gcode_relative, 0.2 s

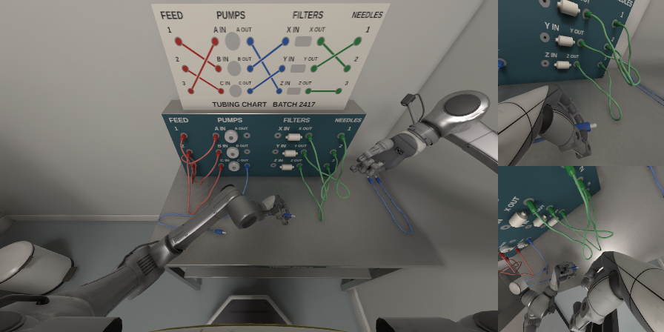R 461 -300 351, -32 93 -20, 22 -13 -97, 17, tips 16 27 122, 17 74 124, 7 47 80, -11 43 72. L 443 -153 81, -20 -68 -71, -98 17 12, 2, tips 17 -37 122, 19 -63 124, 7 -48 68, -11 -46 60. Base. Head 0 46. Camera 135 -3 685, 69 0 -72, 0 -100 0

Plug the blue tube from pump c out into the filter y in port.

T1 G91 G1 X0.0 Y0.0 Z0.0 A0.0 B0.0 C0.0 S17.0
T2 G91 G1 X13.7 Y4.0 Z23.1 A-3.9 B9.5 C9.5 S0.0
T2 M100 (thumb) 1.0 -4.8 -3.0
T2 M100 (index) 1.1 5.7 -4.2
